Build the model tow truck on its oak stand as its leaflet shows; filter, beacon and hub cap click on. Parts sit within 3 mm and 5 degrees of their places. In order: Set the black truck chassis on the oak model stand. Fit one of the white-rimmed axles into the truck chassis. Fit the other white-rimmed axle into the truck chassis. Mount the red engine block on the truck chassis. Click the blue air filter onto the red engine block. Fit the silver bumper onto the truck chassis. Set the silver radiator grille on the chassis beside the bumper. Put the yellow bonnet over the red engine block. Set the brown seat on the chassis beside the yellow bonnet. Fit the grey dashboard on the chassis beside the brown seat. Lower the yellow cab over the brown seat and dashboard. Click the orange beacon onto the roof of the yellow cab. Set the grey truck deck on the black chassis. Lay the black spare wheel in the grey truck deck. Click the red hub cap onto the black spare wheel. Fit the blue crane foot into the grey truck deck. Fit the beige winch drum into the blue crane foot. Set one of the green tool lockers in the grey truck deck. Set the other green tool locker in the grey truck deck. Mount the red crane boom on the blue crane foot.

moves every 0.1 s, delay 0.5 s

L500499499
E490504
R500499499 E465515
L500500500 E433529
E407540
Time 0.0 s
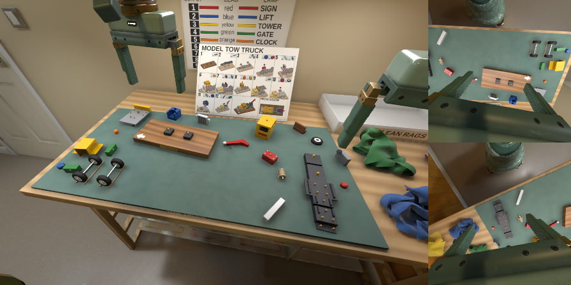C542 R563546295500600499406500535110e614506246 L468541341500600500406500535110e407500306 E521542

E399544
R500500500 E412538
E443524
hold
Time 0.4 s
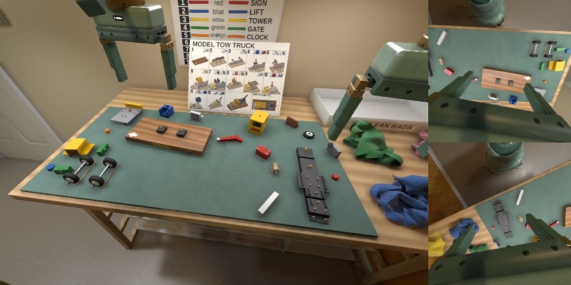C544 R558546300500600499404500528110e612506255 L460540339500600500404500528110e402500299 E516544

hold
hold
hold
hold
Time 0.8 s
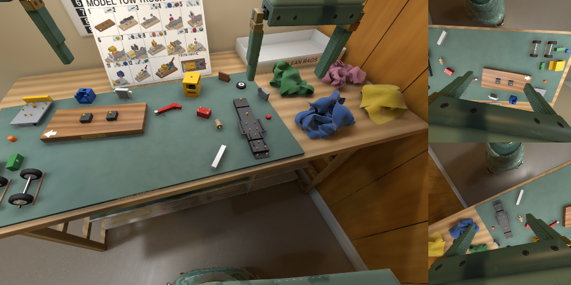C554 R527543320500600500401500489110e594502299 L421537317500600500401500489110e383497258 E494553

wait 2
B501506502
B504517507
B507529511
B509540516
B510549519
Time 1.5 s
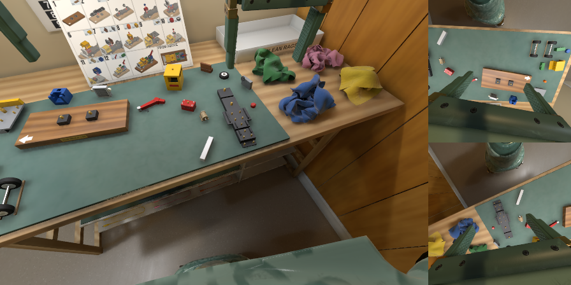C555 R521542322500600500402500483110e590502305 L416537312500600500402500482110e381496251 E490555

B512556522
B513562524
B513565525
B513565525
